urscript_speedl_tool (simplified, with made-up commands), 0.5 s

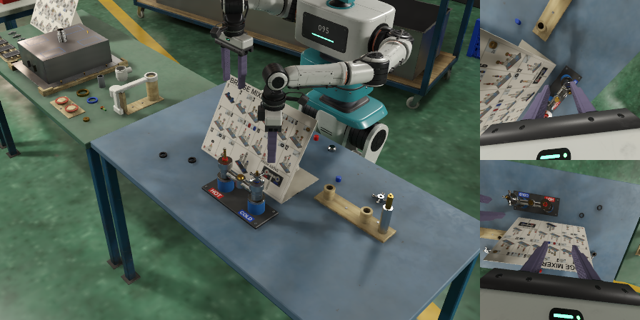R -21 825 1506, 0 100 0, -68 0 74, 62. L 93 945 1276, 0 100 0, -5 0 -100, 53. Base. Camera 1168, 0 61 79, 100 0 0

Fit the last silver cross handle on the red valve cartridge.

right: speedl(in_tool([0.001, 0.001, -0.002, 0.00, 0.00, 0.00]), a=5)
right: rq_move(132)
left: speedl(in_tool([-0.001, 0.000, -0.001, 0.00, 0.00, 0.00]), a=5)
left: rq_move(149)
set_base([-0.019, 0.000, -0.145])
